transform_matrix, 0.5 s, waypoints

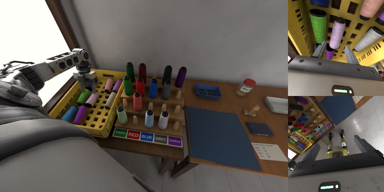R 396 -73 571, 0 0 -100, 0 -100 0, 110. L 314 586 101, -27 -13 -96, 44 -90 0, 59. Base. Head 34 48. Camera 105 44 585, 56 37 -74, 56 -83 0
right matrix: 1.000 0.000 0.001 0.396 0.000 -1.000 0.002 -0.073 0.001 -0.002 -1.000 0.571; gripper: 0.110
left matrix: 0.860 0.435 -0.266 0.314 0.415 -0.900 -0.130 0.586 -0.296 0.002 -0.955 0.101; gripper: 0.059
base: 0.000 0.000 0.000
head: 0.593 0.837

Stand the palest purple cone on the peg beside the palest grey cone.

right matrix: 1.000 0.000 0.001 0.396 0.000 -1.000 0.001 -0.073 0.001 -0.001 -1.000 0.571
left matrix: 0.859 0.442 -0.259 0.313 0.423 -0.897 -0.128 0.585 -0.289 0.000 -0.957 0.036
head: 0.592 0.836
